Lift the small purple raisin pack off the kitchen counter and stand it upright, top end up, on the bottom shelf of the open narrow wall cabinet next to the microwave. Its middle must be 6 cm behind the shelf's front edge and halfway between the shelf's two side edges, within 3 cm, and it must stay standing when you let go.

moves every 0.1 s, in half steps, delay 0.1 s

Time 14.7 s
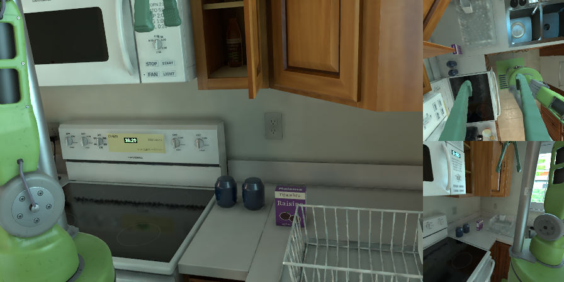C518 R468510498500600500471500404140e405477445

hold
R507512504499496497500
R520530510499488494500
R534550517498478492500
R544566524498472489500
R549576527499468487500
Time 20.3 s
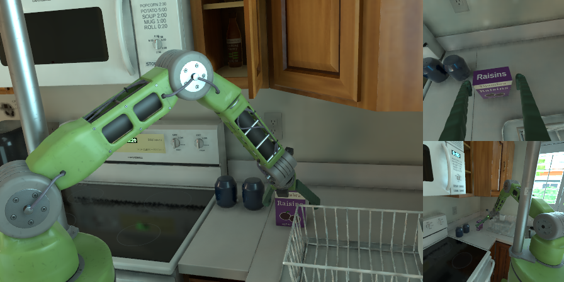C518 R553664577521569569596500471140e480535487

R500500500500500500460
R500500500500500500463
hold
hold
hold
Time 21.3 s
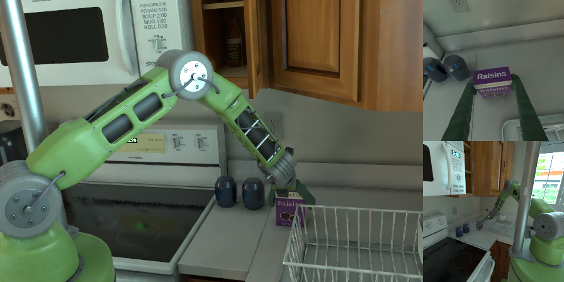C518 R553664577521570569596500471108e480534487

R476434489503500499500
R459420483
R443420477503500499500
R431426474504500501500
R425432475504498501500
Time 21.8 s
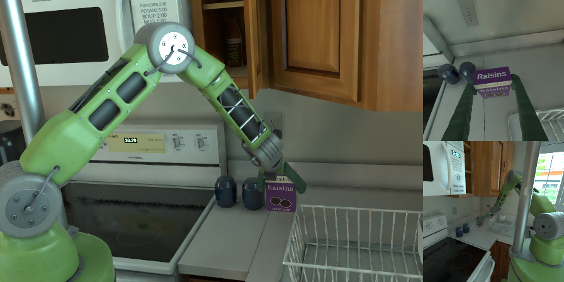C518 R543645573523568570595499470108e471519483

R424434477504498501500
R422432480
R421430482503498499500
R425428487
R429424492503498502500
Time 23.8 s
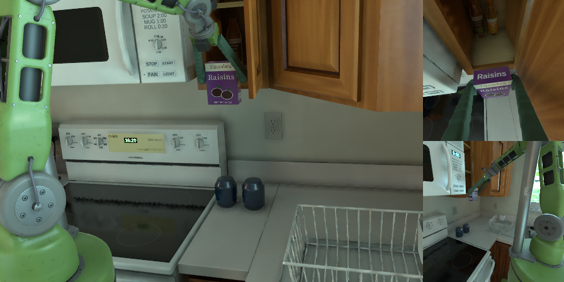C518 R503552580520570569596500471108e417480457

R508412513
R505432508
R502454501
R500478500
R500492500
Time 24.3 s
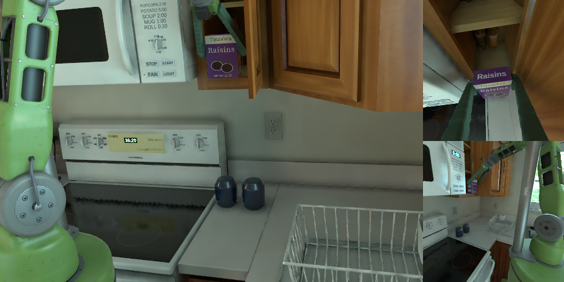C518 R505534583520570569596500471108e419480459

hold
hold
R508498517
R515496539
R522500555
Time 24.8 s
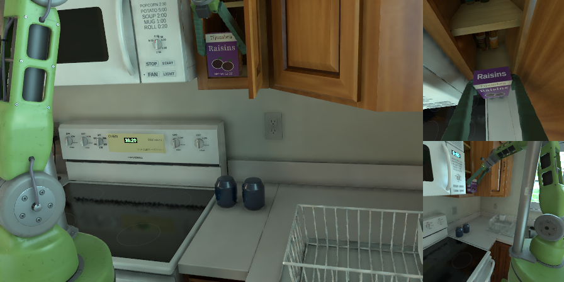C518 R506533585520570569596500471108e419481460

R521498559
R518496560
R517498561
R520500565
R520498565
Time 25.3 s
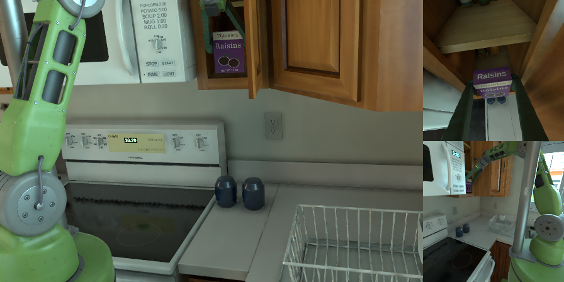C518 R511533602520570568596500471108e429487473

R518500560
R518504557
R512514541
R506522523
R503514507
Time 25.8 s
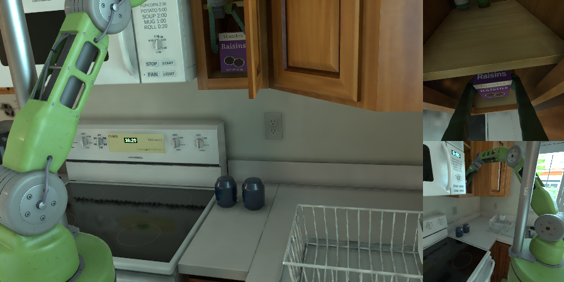C518 R516536616520570568596500471108e438496486

hold
hold
R498500499
hold
hold
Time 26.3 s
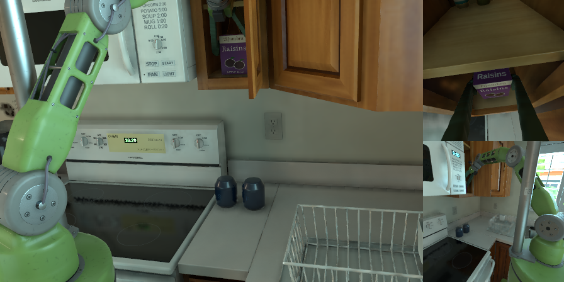C518 R516538617520570569596500471108e438496487

R500500500
R500504500
R500506500
R498504499
R499504497
R501506498
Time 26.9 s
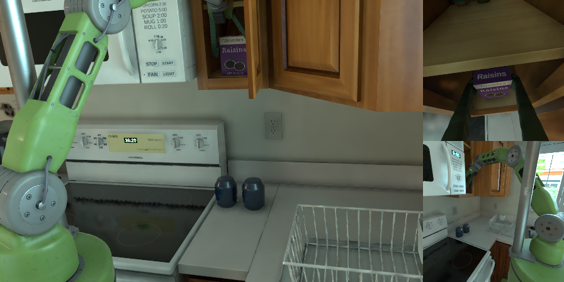C518 R516539617521569569596500471108e438496486

R501510498
R500498500500500500500
hold
hold
hold
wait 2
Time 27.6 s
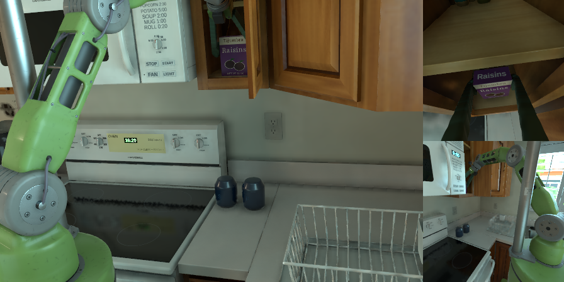C518 R516539617521569569596500471108e438496486

R500500500500500500512
hold
hold
hold
hold
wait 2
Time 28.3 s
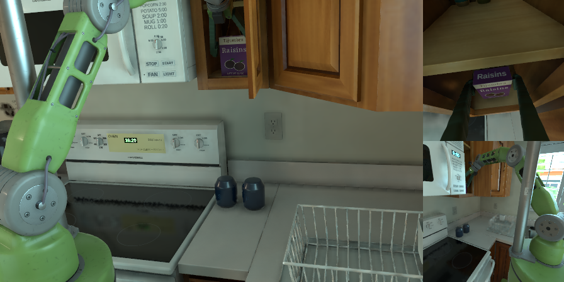C518 R516539617521569569596500471120e438496486

R496500488
R491500473499500502487
R490498467
R491500470
R493502478
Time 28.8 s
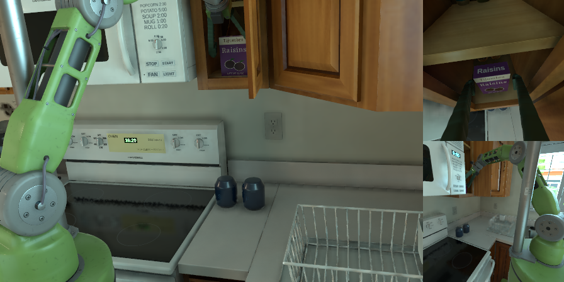C518 R514538611520569569596500471120e435493482

R495502482
R495500482
R494500480
R489494462
R482488440
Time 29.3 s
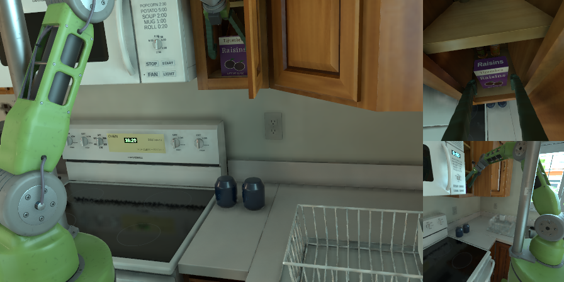C518 R513539606520569569596500471107e432489478

R474484416
R471482405
R472484410
R477486425497500501500
R486492455
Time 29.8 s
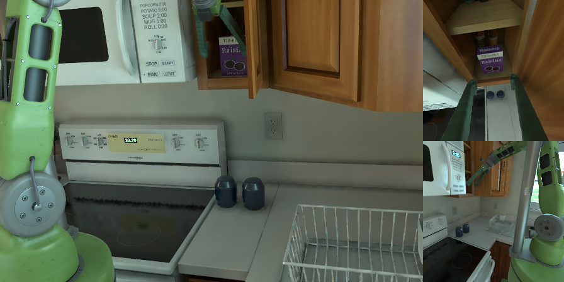C518 R506534583521568570596500471107e420481461

hold
hold
hold
R498500499
hold
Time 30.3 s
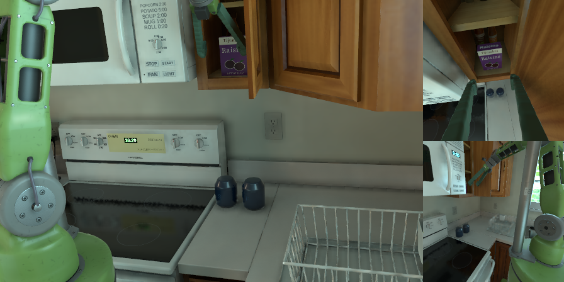C518 R505534580521569569596500471107e417480457

hold
hold
hold
hold
hold
